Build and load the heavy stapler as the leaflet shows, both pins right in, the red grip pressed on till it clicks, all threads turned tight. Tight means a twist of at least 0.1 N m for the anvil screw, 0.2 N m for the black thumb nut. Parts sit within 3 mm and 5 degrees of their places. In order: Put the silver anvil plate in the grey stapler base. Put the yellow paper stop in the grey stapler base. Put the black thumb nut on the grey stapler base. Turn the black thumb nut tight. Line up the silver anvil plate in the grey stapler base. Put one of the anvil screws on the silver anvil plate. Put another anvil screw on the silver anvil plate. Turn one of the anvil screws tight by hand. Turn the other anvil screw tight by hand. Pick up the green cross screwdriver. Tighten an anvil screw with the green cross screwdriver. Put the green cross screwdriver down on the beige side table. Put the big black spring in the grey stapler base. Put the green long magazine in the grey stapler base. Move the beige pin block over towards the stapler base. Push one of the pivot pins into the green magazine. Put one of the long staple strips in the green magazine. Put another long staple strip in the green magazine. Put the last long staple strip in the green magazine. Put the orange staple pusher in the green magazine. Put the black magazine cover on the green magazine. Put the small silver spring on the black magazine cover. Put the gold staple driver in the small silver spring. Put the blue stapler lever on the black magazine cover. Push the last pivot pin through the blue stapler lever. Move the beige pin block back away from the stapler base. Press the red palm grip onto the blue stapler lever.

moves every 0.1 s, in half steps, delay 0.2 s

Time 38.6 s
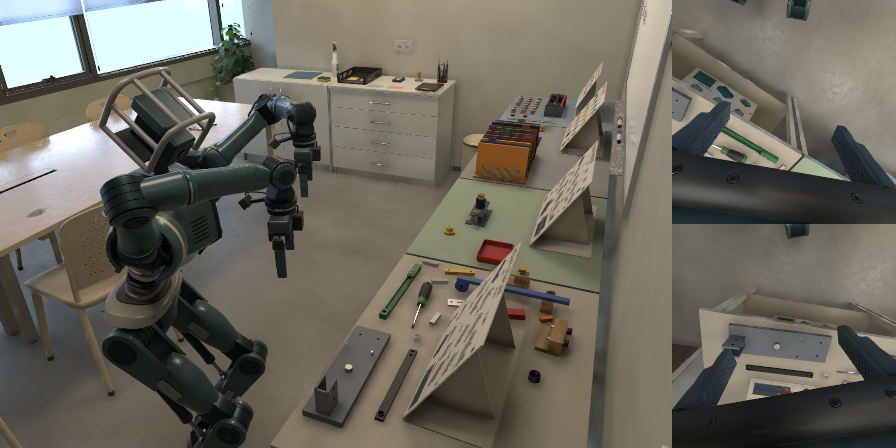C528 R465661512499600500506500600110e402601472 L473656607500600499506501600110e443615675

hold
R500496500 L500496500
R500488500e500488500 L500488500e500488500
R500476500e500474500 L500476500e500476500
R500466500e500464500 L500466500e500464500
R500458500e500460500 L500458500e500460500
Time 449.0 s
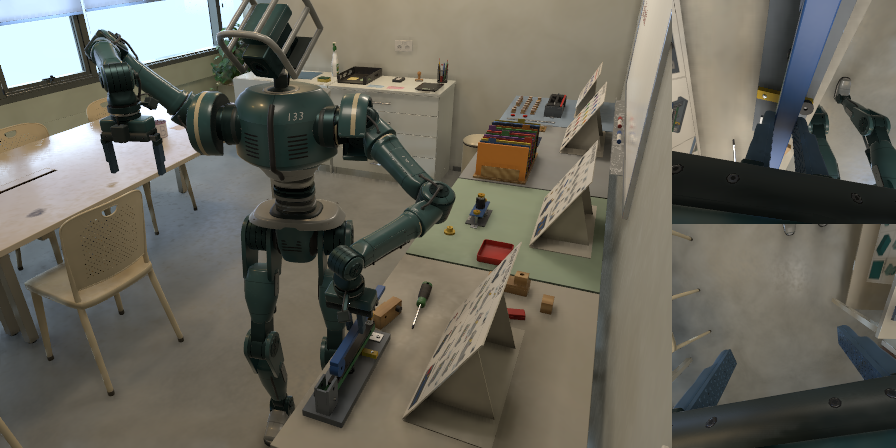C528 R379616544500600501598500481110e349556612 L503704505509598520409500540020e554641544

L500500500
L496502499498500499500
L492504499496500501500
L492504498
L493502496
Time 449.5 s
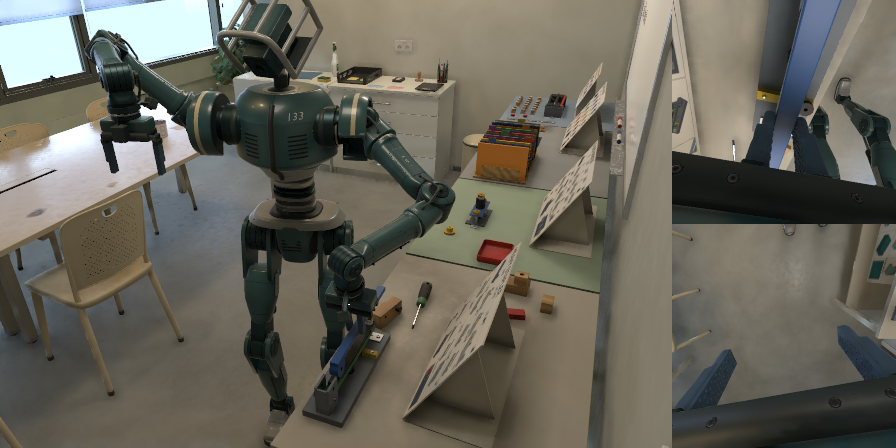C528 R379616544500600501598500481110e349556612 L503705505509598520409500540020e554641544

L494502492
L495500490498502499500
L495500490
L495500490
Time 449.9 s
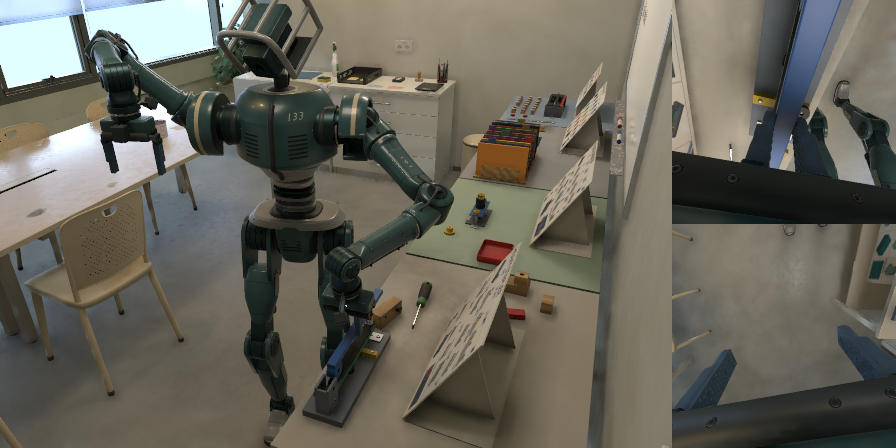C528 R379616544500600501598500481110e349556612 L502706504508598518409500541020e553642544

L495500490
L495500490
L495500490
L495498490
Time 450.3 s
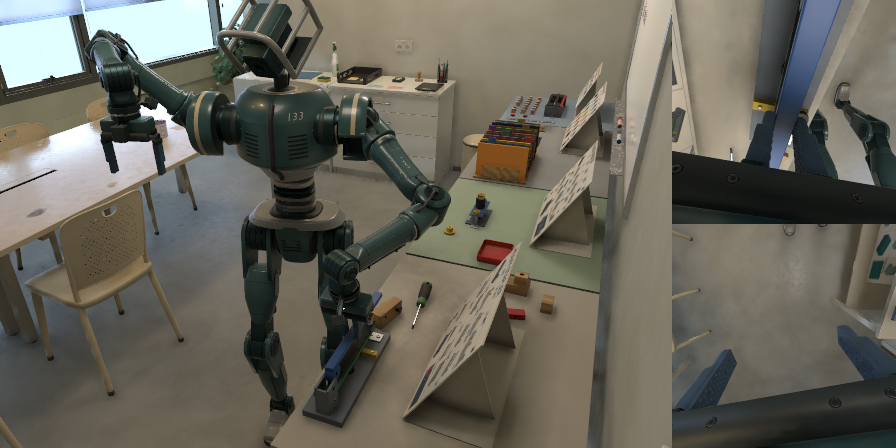C528 R379616544500600501598500481110e349556612 L501706502509598518409501541020e551642543

L497498491
L497500491
L495500490
L495500490
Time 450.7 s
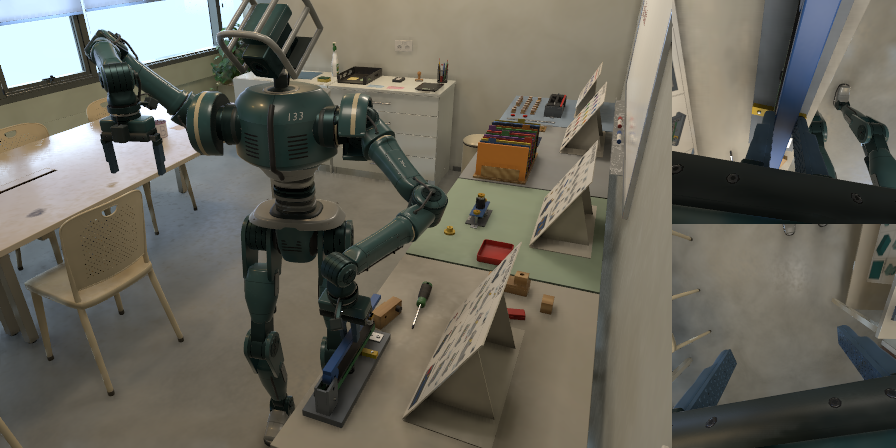C528 R379616544500600501598500481110e349556612 L500707500509598518409501541020e549642542

L495502490
L496504492
L496502492
L497502491
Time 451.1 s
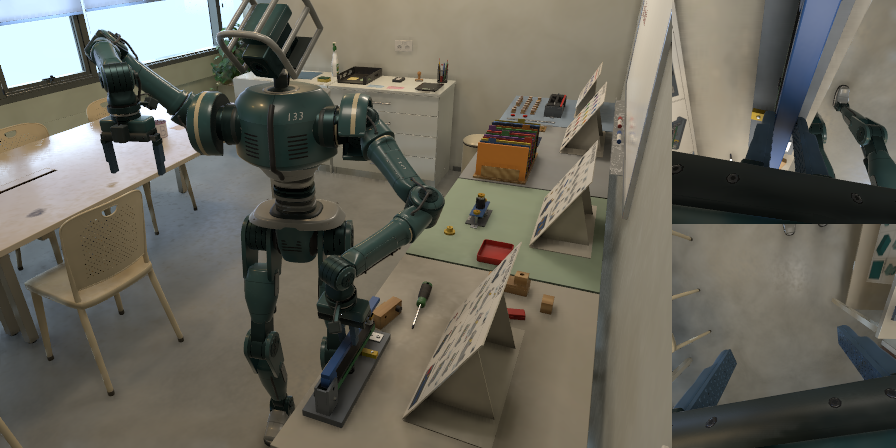C528 R379616544500600501598500481110e349556612 L499707497509598518409501541020e547642540

L497502491
L496502492
L496502494
L497500495
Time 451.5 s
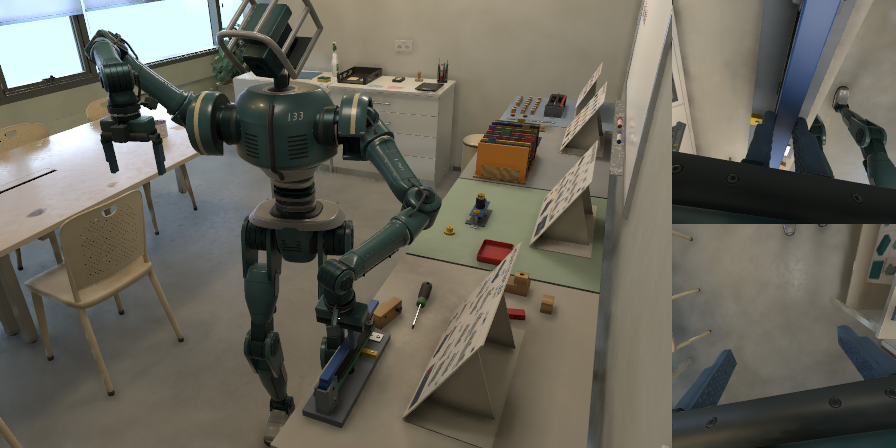C528 R379616544500600501598500481110e349556612 L498708495509598518409501541020e545642540

L497498495
L497498495
L496498492
L500498500
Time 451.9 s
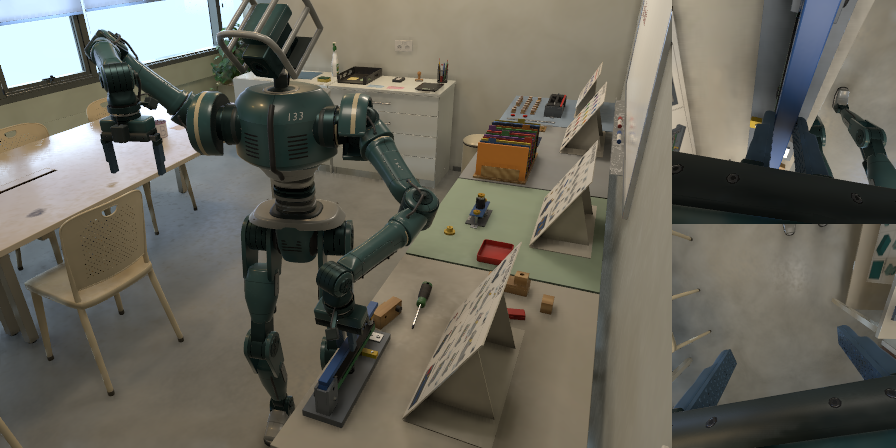C528 R379616544500600501598500481110e349556612 L497709495509598518409501541020e543642539

hold
hold
hold
hold
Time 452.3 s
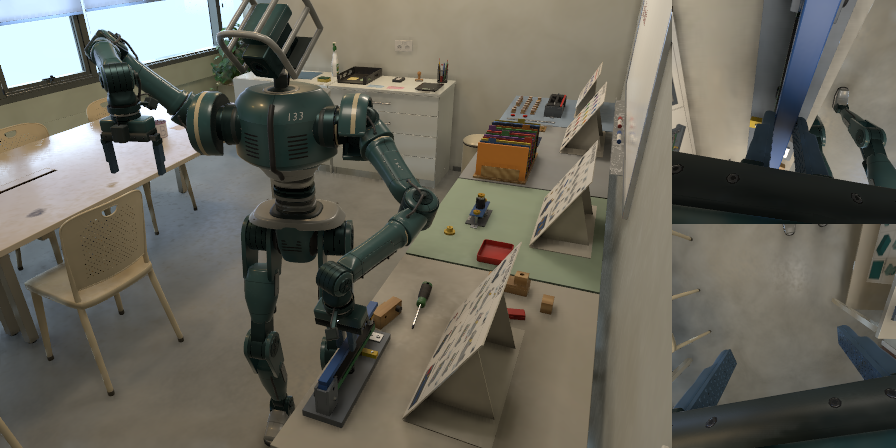C528 R379616544500600501598500481110e349556612 L497709495509598518409501541020e544642539

hold
L500500500
L502502501499498502500
L501504503
L501504503
L500504500
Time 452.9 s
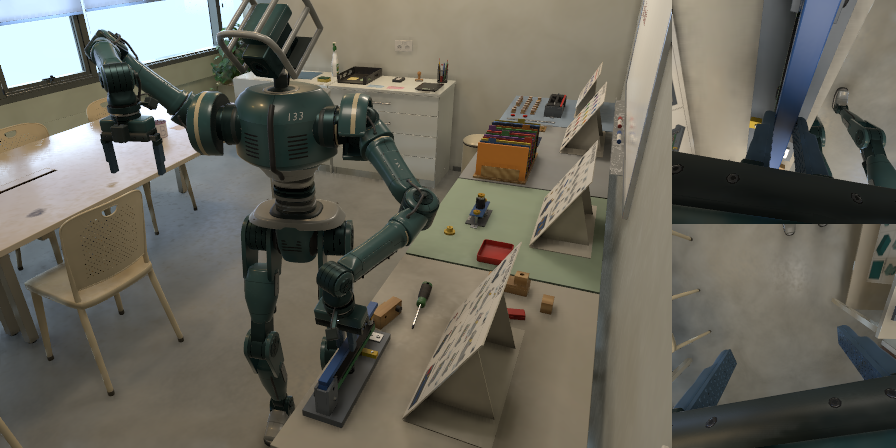C528 R379616544500600501598500481110e349556612 L497709495508598518409500541020e544643539

L500498500
hold
hold
hold
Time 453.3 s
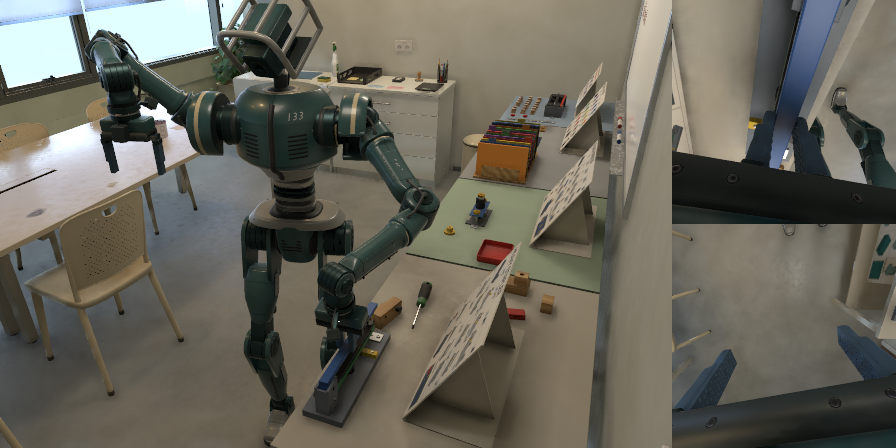C528 R379616544500600501598500481110e349556612 L498710495508598518409500541020e544643540

hold
hold
L500500500500500500511
hold
hold
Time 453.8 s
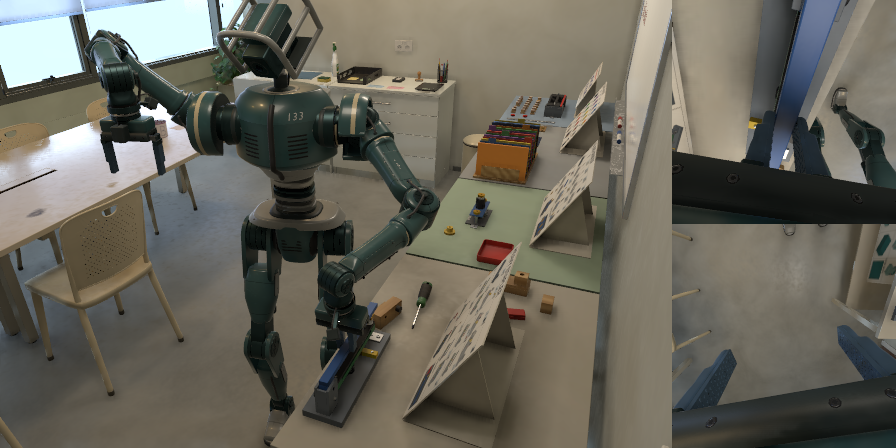C528 R379616544500600501598500481110e349556612 L498710495508598518409500541020e544643540

hold
hold
hold
L506476508500496500504
L514452521500488500500
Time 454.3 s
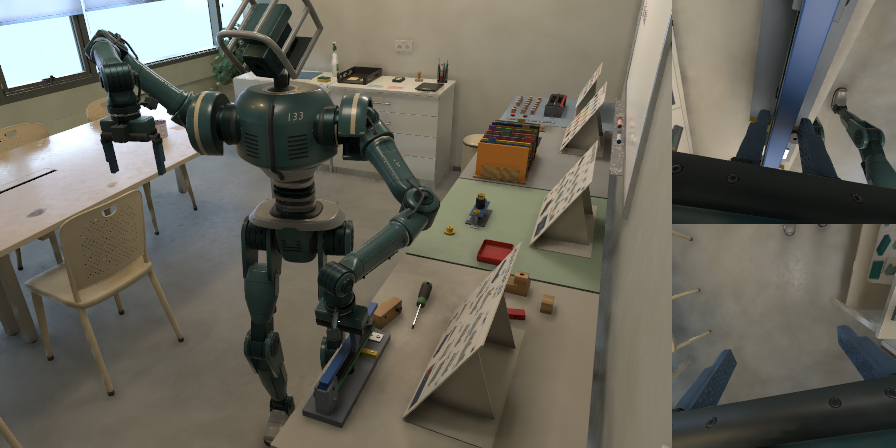C528 R379616544500600501598500481110e349556612 L498709495508598518409500541031e544643540

L536452552498466499500
L557468584497446501500
L568480600499436502500
L570488603501432503500
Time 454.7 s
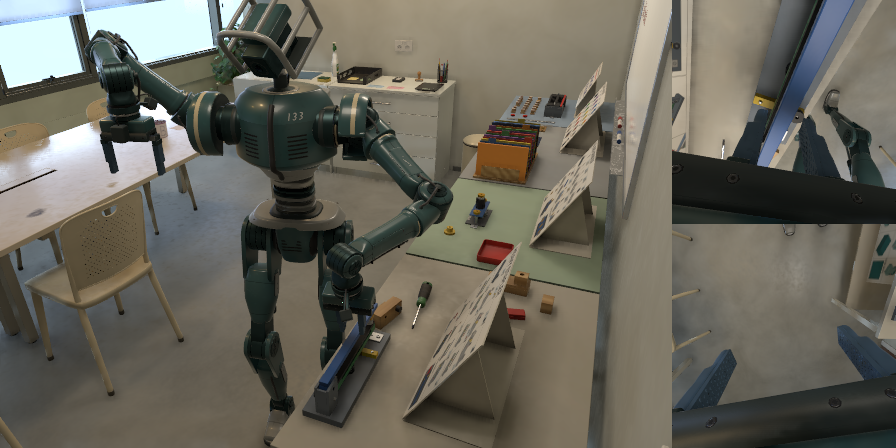C528 R379616544500600501598500481110e349556612 L501702500506598517404500529035e553640543

L570502603503432503500
L570518601505434504500
L567536598508436502500
L564548594508440502500
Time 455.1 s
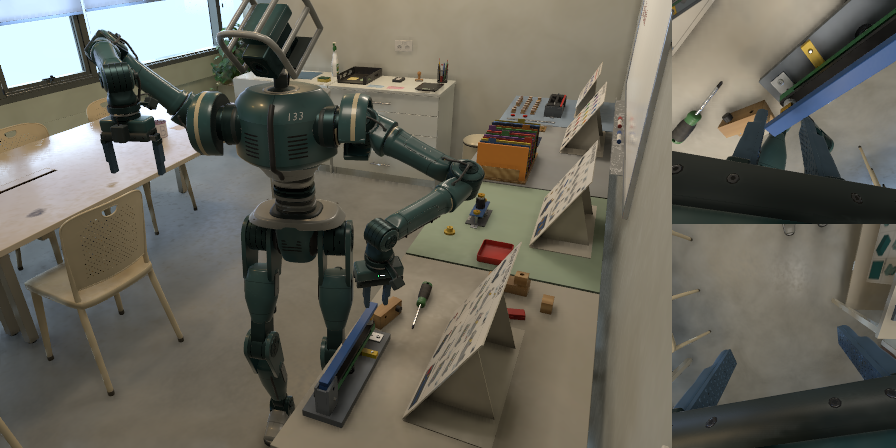C528 R379616544500600501598500481110e349557612 L518700525493598517404498473035e575635562

L561554591508442502500
L556554581510446503500
L537552554506466502500
L519546525503484499500
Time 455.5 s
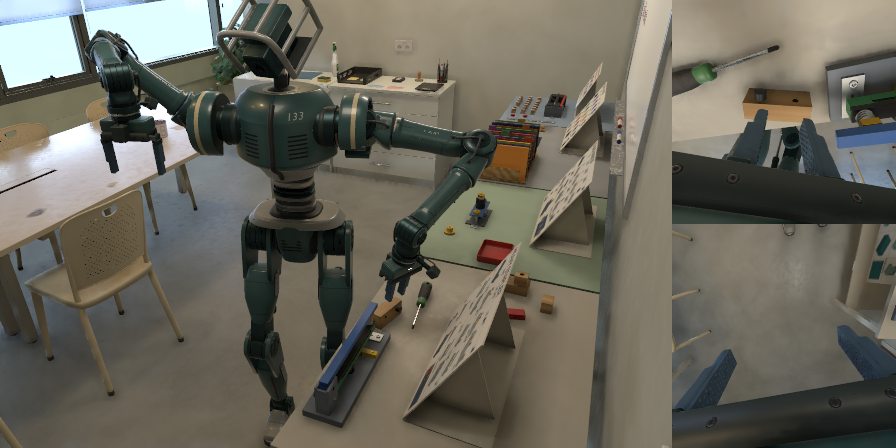C528 R379616544500600501598500481110e349557612 L532711545483597517426499433035e588621580

L508526509
L501508503502500501500
hold
hold
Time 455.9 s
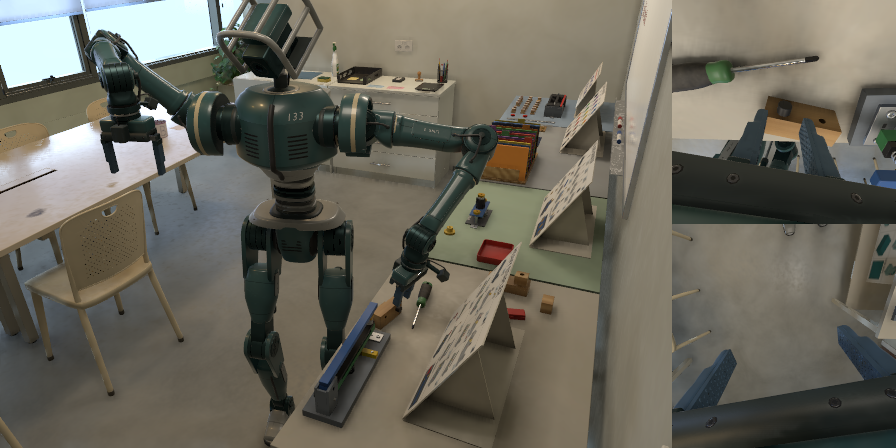C528 R379616544500600501598500481110e349557612 L536718551481597517434501425035e589619584

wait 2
L500514500497500501500
L498530499
L498532499499500502500
L499526502
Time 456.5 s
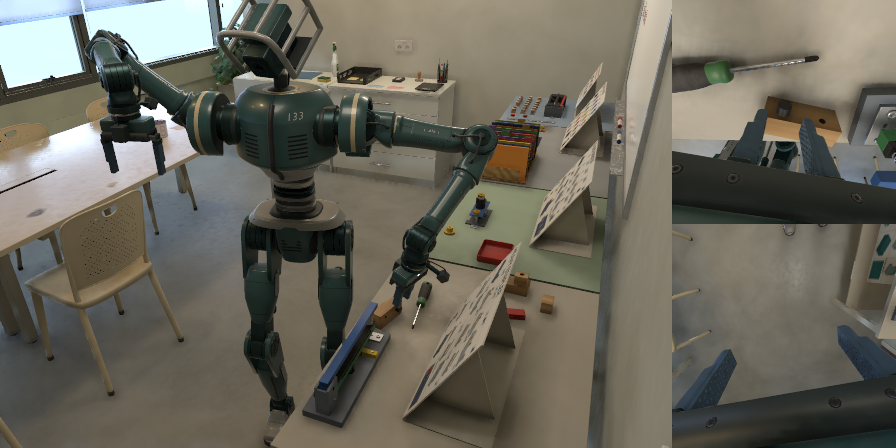C528 R379616544500600501598500481110e349556612 L536719551481597517434500425035e589620583

L499522502
L500520500
L501512498
L500504500
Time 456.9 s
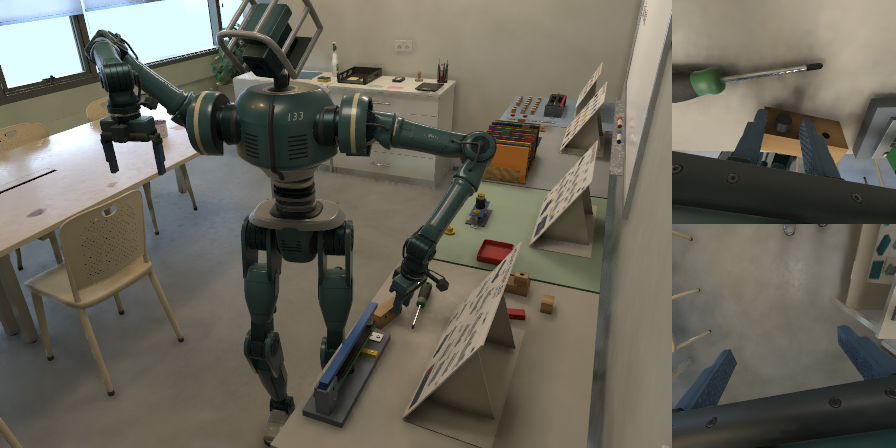C528 R379616544500600501598500481110e349556612 L535726551480596517434499425035e588624582

hold
L500500500500500500474
hold
hold
hold
